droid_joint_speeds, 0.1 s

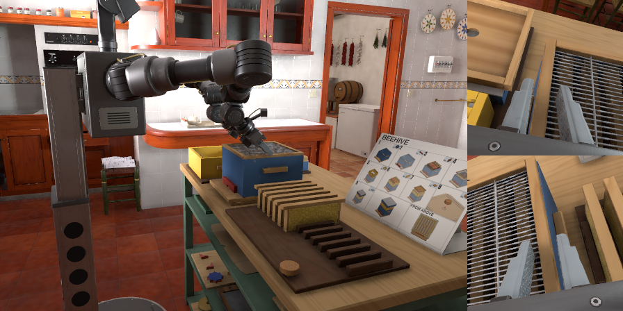R joints 104 48 -119 132 -60 -51 -5, 547 -297 200, 73 0 -69, -12 -99 -12, 26. L joints 95 -8 -109 90 -72 -52 2, 625 -65 201, 83 -10 -55, -12 -99 0, 26. Torso joints 825. Base. Camera -128 -1323 470, 45 86 -23, 89 -46 1

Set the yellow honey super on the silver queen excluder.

[0.22, 0.49, 0.09, 0.00, 0.07, 0.39, -0.55, 0.71, 0.47, 0.32, -0.24, 0.64, 0.07, 0.45, 0.40, 0.52, 0.002, 0.000, 0.000, 0.00]
